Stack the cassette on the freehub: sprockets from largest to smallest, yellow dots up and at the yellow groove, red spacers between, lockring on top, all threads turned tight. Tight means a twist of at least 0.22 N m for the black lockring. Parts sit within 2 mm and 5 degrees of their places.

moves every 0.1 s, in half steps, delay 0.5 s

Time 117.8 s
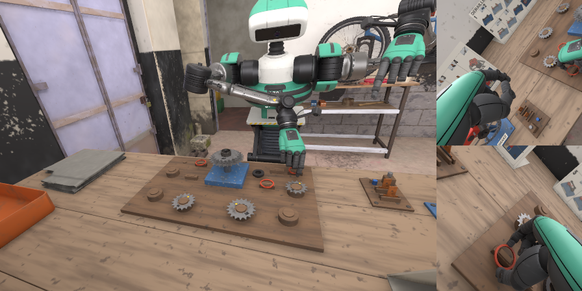C525 R555597393500600498494498400023t515520624i515572625m507544570r490540561l479539556e478521442 L609535387500600500568500573000t533422594i529390622m506460564r490462559l478463554e685524450

R496476502m500500497l500501498e491482506
R489462502e486474510
R472454503500498500500m500501498r500501499l500501499e470470521
R446456506e450474534
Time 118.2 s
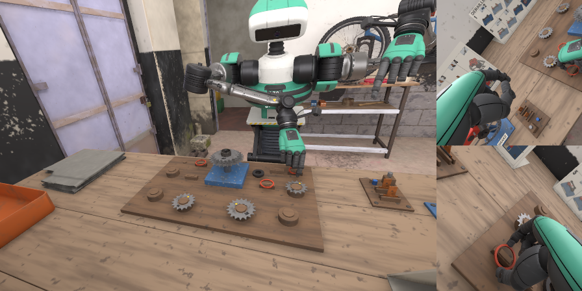C525 R555596393500600498494498400023t515520624i515572625m507544566r490540559l479540553e478521442 L609535387500600500568500573000t533422594i529390622m506460564r490462559l478463554e685524450

R424454508501496498500e432476551
R408456510503496499500r499501499l500501500e420478565
R398456511502496501500e421482575
R393460512502496501500e422488585
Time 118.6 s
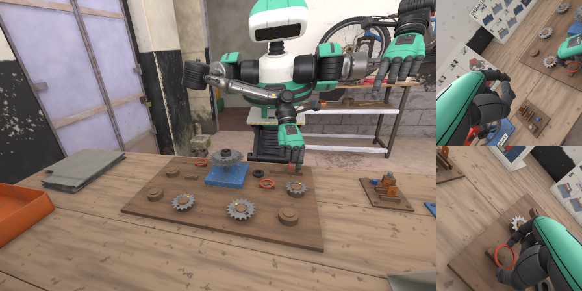C525 R553590393500600498495498400023t515520624i515572625m507544563r490541557l478541551e475517444 L609535387499600501568500573000t533422594i529390622m506460564r490462559l478463554e686524450

R393464512500494500500e426494593
R393466512e434498596
R398472511500496500500e446502589
R406478509503496499500e457510579
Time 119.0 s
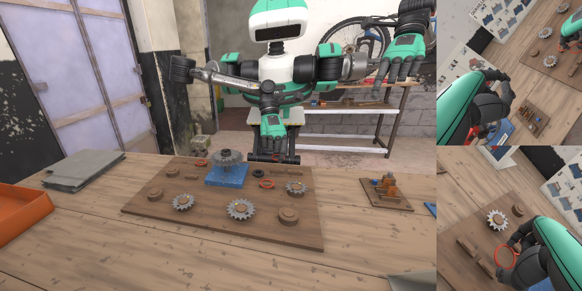C525 R535581395500600498497498400024t515520624i515572625m507545563r490543556l478542551e460512457 L609535387499600500568500573000t533422594i529390622m506460564r490462559l478463554e685524450

R420484506502496501500e467512567
R435490506e476512553 L500500500
R452500505500498500500e484510537
R469506504e489508524
